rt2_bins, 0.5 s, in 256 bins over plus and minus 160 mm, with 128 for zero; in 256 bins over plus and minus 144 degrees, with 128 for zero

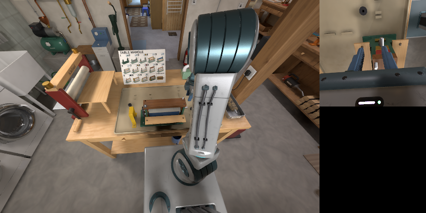R 448 -81 209, 0 1 -100, -100 -1 0, 38. Base. Camera -4 145 741, 59 -4 -81, -7 -100 0

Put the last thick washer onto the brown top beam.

0 140 65 62 128 128 128 168 128 128 128
